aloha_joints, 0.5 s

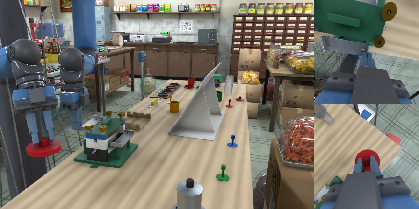R joints 0 -19 127 -12 -80 24, 410 -263 1005, 45 -21 -87, -43 -90 0, 24. L joints -52 -4 107 0 -104 68, 279 -42 941, -1 1 -100, 27 -96 -1, 3. Torso joints 830. Base. Camera 972 -647 1273, -51 82 -28, 85 53 1
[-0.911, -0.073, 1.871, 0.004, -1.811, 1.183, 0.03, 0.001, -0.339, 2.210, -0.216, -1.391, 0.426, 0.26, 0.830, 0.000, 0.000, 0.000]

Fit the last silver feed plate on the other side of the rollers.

[-0.912, -0.080, 1.762, 0.003, -1.692, 1.183, 0.00, 0.000, -0.340, 2.212, -0.216, -1.391, 0.426, 0.00, 0.830, 0.000, 0.000, 0.000]
